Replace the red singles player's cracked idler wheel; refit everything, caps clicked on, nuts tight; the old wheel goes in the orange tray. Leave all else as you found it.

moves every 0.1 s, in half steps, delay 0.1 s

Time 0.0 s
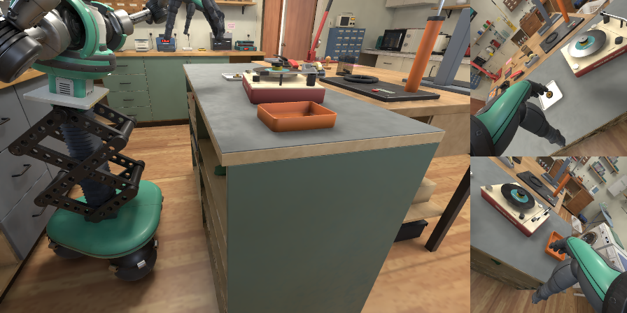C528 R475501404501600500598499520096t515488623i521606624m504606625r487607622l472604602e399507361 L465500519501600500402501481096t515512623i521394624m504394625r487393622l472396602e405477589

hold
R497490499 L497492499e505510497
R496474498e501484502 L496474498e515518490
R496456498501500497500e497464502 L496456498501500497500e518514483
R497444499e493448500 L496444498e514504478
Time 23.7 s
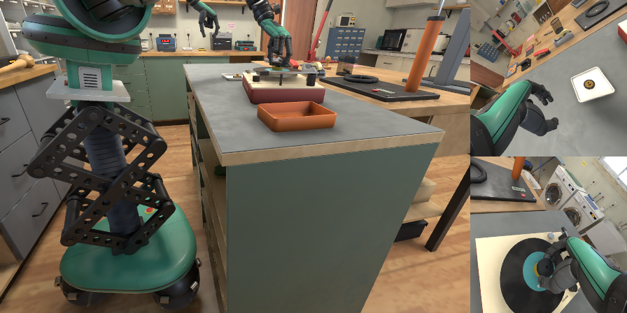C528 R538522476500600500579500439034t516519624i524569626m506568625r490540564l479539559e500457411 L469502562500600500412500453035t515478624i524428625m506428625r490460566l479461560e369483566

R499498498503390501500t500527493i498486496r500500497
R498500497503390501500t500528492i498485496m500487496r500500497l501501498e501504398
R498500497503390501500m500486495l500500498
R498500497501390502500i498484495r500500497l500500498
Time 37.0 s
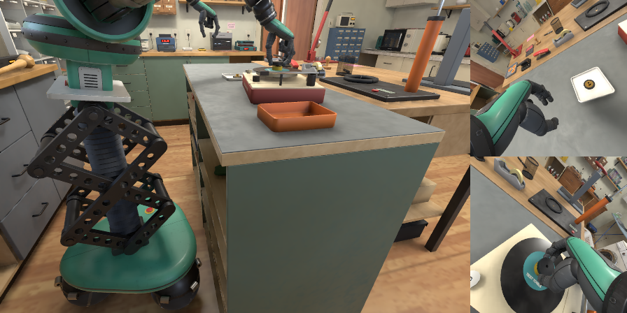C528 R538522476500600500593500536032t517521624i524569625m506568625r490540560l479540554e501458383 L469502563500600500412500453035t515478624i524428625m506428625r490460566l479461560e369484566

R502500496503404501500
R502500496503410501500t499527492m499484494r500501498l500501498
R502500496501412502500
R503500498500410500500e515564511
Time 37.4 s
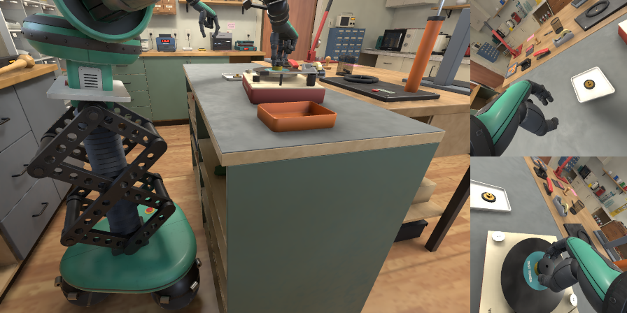C528 R538521476500600500547500588032t517522624i525569625m506568625r490541558l479540552e501465374 L469502563500600500412500453035t515478624i524428625m506428625r490460566l479461560e369484566

R505500497501404502500r499501499l500501499
R504500495501396502500
R505500497501392502500
R505500497499390503500
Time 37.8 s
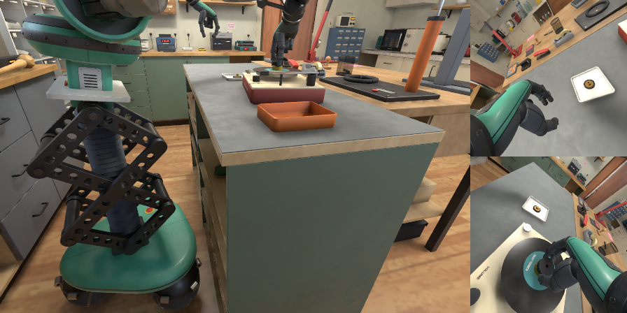C528 R538521477501600500480501598032t517522624i525569625m506568625r490542556l478542551e504476380 L469502562500600500412500453035t515478624i524428625m506428625r490460566l479461560e369484566

R505500497499390503500
R503498498499400503500e495492627
R503496498501438502500
R503492498500476500500
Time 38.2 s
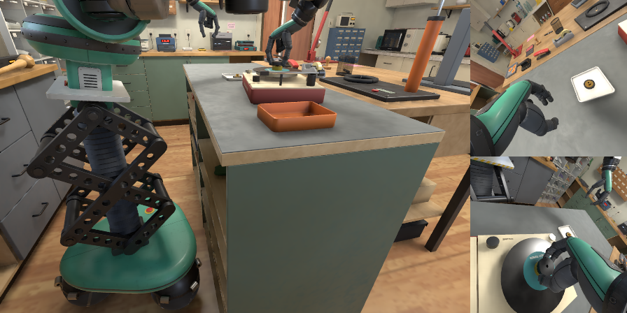C528 R537522477500600500414500552032t517522624i525569625m506568626r490542556l478542551e505478406 L469502562500600500412500453035t515478624i524428625m506428625r490460566l479461560e369484566

R505490497
R505488497
Rt498526492i497483495r500501500
hold
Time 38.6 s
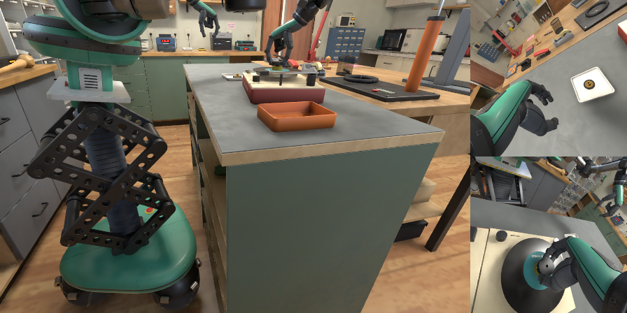C528 R537521477500600501412500547032t517522624i525569625m506569626r490542556l478542551e505478407 L469502562500600500412500453035t515478624i524428625m506428625r490460566l479461560e369484566

hold
R503494498
R503500498
hold
R504500499
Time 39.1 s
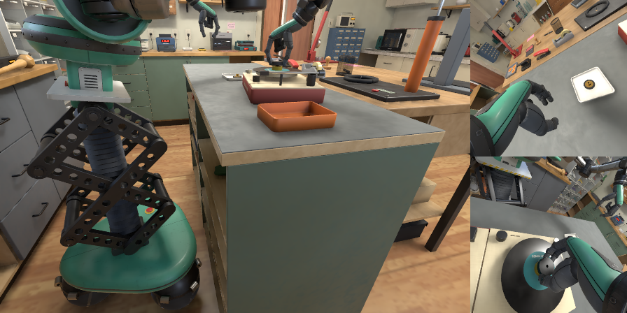C528 R537521476500600501412500547032t516522624i524569625m505569626r490543556l478542551e505478407 L469502562500600500412500453035t515478624i524428625m506428625r490460566l479461560e369484566

R504500499
hold
R504500499498502501500t499520495i498487497m500487495
R504500499498506501500t500507499i499496499m500495499
R504500499498510501500t500499500i500501500m500501500
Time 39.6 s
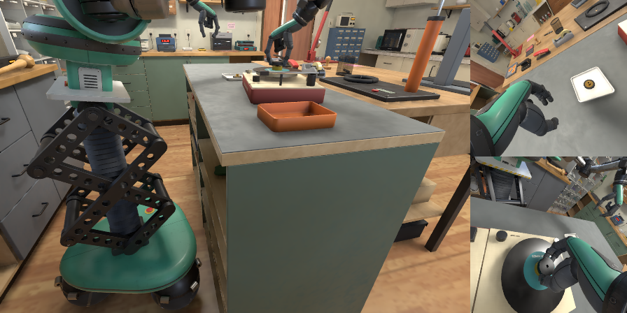C528 R537521477500600500412500548033t516522625i524570626m506570626r490543556l478542551e505478407 L469502562500600500412500453035t515478624i524428625m506428625r490460566l479461560e369484566

R503500498498518501500t500499500i500501500m500501500
R503500498498532501500t500498500i500501500m500501500
R503502498500562500500t500498500i500501500m500501500e506496423
R503502498500590500500t500495499i499504499m500505499r500499501l500499501
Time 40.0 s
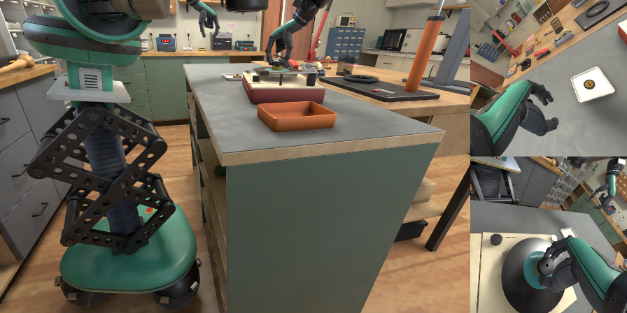C528 R538521477500600500422500562037t516520625i525573626m506572626r490543556l478542551e506479403 L469502562500600500412500453035t515478624i524428625m506428625r490460566l479461560e369484566

R501500494501604502500t499493500i499508500m500510499r500498504
R501498497501608502500t499495500i499508499l500499504e484480399
R499498498501604502500m501504499r500499507l501497505
R497498499501600502500i499500500m501499500l501499506
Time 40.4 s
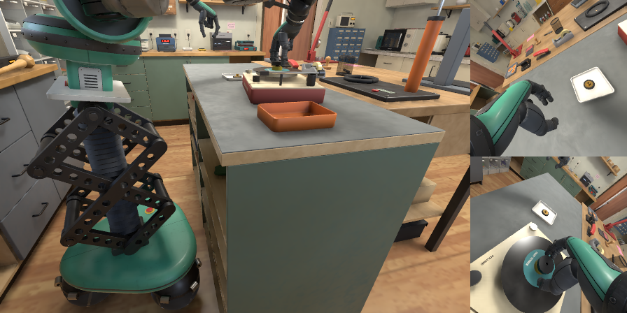C528 R538521476501600499491501600053t515514624i524582625m506582625r490541561l478540554e504474378 L470502562500600500412500453035t515478624i524428625m506428625r490460566l479461560e369484566

R497500499501596502500i500498500r500500504
R498500501501594502500m500499500r500500502l500501503e488458482
R498500501500594500500l500500502
R499498498500596500500r500500501
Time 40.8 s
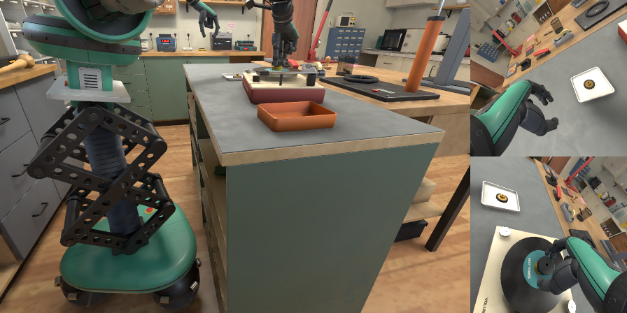C528 R538522476500600500556500583051t515513624i524580625m506580625r490540565l478540559e501467374 L469502562500600500412500453035t515478624i524428625m506428625r490460566l479461560e369484566

R499498498500598500500
R500498500498602501500e506468559
R500500500497606499500
R501498502497608499500e505472593
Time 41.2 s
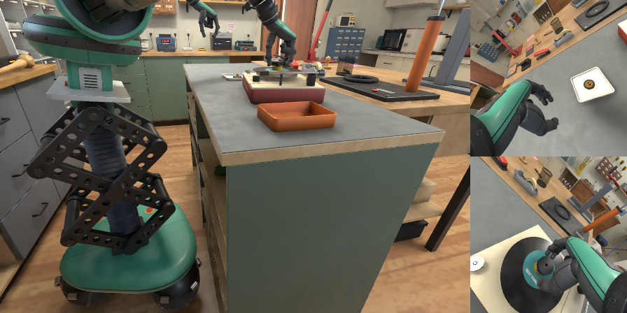C528 R538522476500600501597500525051t515513624i524580625m506580625r490540566l478539560e502461384 L469502562500600500412500453035t515478624i524428625m506428625r490460566l479461560e369484566

R500500500497608499500
R500498500497608499500
R497500499496608501500e495504603
R496500501497608502500
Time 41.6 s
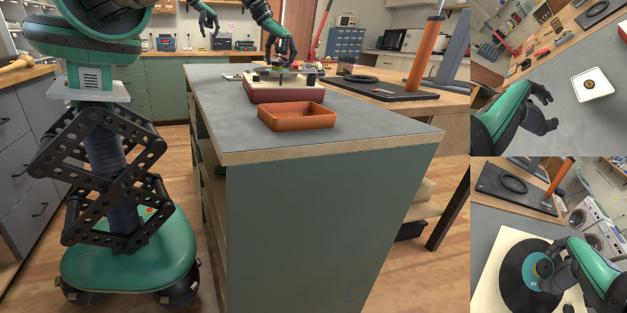C528 R538521476501600501592500460051t515513624i524580625m506580625r490540566l478539560e502459398 L469502562500600500412500453035t515478624i524428625m506428625r490460566l479461560e369484566

R497500502498608501500e484510598
R497500502498606501500e478512592
R498496501498590501500
R497498499498550501500
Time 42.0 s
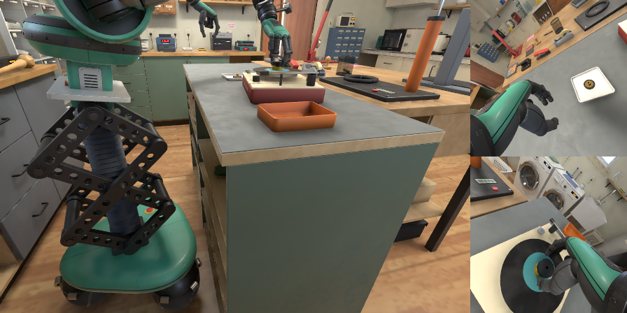C528 R538521476500600500532500405051t515513624i524580625m506580625r490540566l478539560e499462422 L469502563500600500412500453035t515478624i524428625m506428625r490460566l479461560e369484566

R499500498500516500500
hold
hold
Rt500504500i500496500m500496500
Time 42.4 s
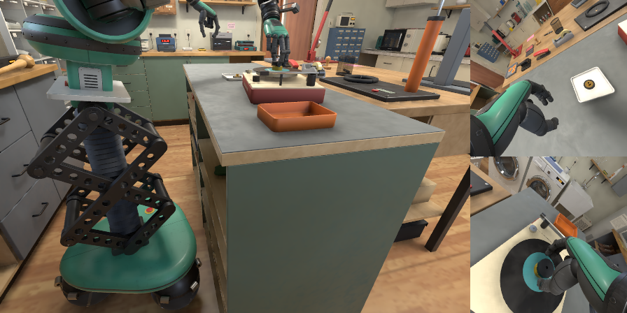C528 R537522476500600500525500403051t515513624i524580625m506580625r490540566l478539560e498463423 L469502562500600500412500453035t515478624i524428625m506428625r490460566l479461560e369484566

R501500502500498500500t500505500i500495500m500495500
Rt500505500m500495500
R500498500500498500500t500504500i500496500m500495500
R499498498500498500500t500504500i500496500m500495500
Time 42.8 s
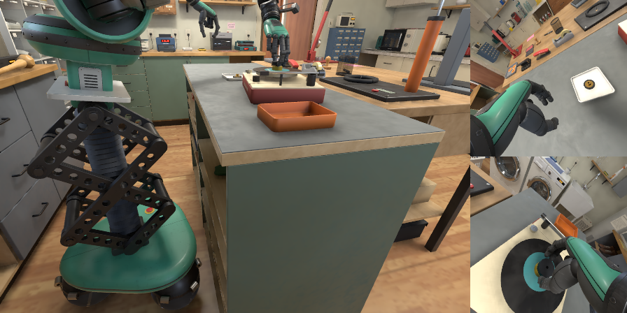C528 R538522476500600500526500403042t515518624i524575625m506575625r490540566l478539560e498463423 L469502562500600500412500453035t515478624i524428625m506428625r490460566l479461560e369484566

R499498498500498500500t500499500i500496500m500495500
R499500498500498500500i500496500m500495500
R500500500500492500500i500496500m500498500
R500500500500458500500i500496501m500501500
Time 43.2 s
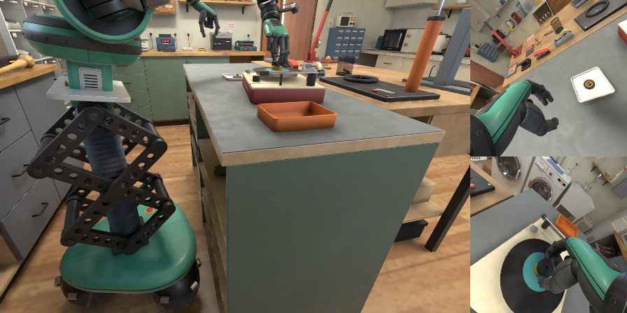C528 R537522476500600500528500404038t515517625i524570625m506570625r490540566l478539560e499463423 L469502562500600500412500453035t515478624i524428625m506428625r490460566l479461560e369484566

R500500500500420500500i500496501e508468441
R499498498501400502500t500507499i500498499m500496499
R499500498501394502500t501518496i499493497m500491497r500500498l501500498e509470414
R499498498501392502500t501528493i498489496m499487495r500500497
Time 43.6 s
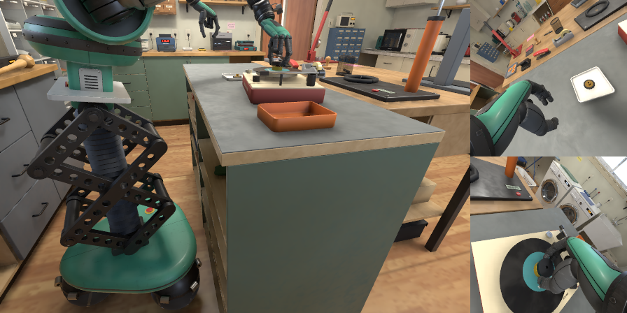C528 R538522476500600500575500434035t516518624i524569626m506569625r490540566l478539560e500458412 L470502562500600500412500453035t515478624i524428625m506428625r490460566l479461560e370484566

R501498497502390499500t501529492i498487496m499488495l501500497
R501498497502390499500i498485496m499487495r500500497e502504397
R501498497502398499500r500500497l501500498
R499496496503436501500l500500498
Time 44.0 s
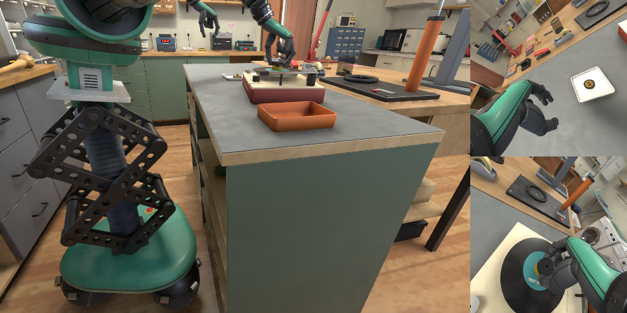C528 R538522476500600500600500507032t517521624i524569625m505568624r490540562l479539556e501456393 L469502563500600500412500453035t515478624i524428625m506428625r490460566l479461560e369484566

R499492496501476502500r500500497l500500498
R501490497
R501488497t498526492m500486495r500501497l500501498
hold
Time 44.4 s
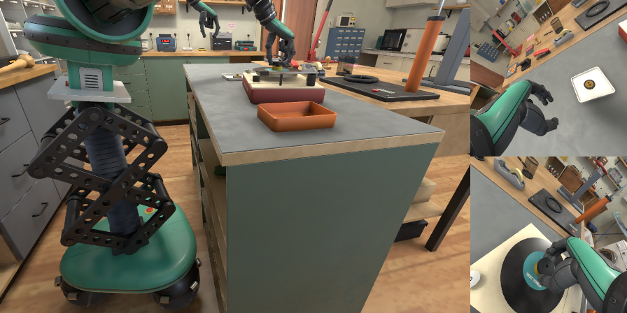C528 R538521476500600499596501526032t517521624i524569625m505568625r490540559l479540554e501458385 L470502563500600500412499453035t515478624i524428625m506428625r490460566l479461560e369484566

R499488496502502499500
Rr500501498l500501498
hold
hold
R502494496t497526492r499502499
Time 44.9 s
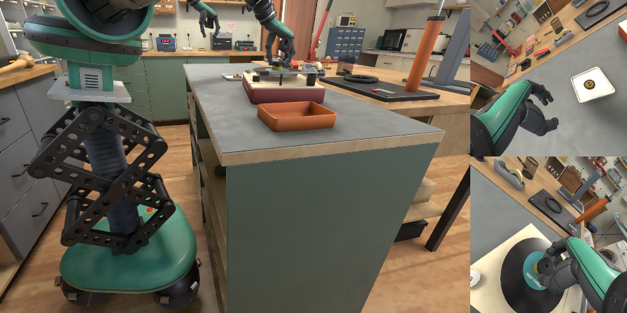C528 R538521476500600500596500527032t517522624i524569625m505568625r490542556l478541551e501458385 L470502563500600500412500453035t515478624i524428625m506428625r490460566l479461560e369484566

R502500496
hold
hold
hold
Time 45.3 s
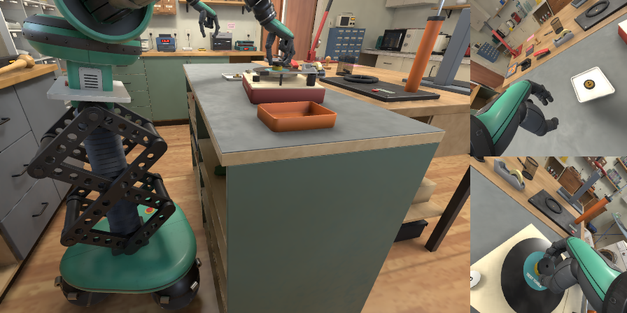C528 R538521476501600500596499527032t516521624i524569625m506568625r490543556l478541551e501458385 L469502563500600500412500453035t515478624i524428625m506428625r490460566l479461560e369484566

R501498494498506501500t499513497i499492498m500492497
R501498494500512500500t501500500i500501500m500499500
R501498494500520500500t500499500m500501500
R501500494501532502500t500499500i500502500m500502500e499488527
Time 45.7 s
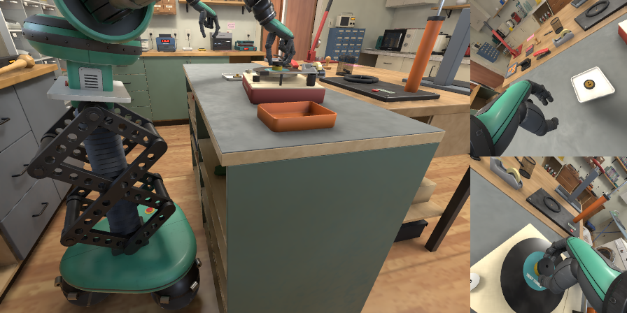C528 R538521476501600500597499522035t516520624i525570626m506569625r490543556l478541551e501458385 L470502563500600500412500453035t515478624i524428625m506428625r490460566l479461560e369484566

R501500497499558503500t499499500i500502500m500502500
R501498497498584501500t499498500i499502500m500502500
R498498501497598499500t499493500i499508500m500508500r500498504l500500502e498496596
R499500503499602498500t499494500m500508500r500499503l500499503
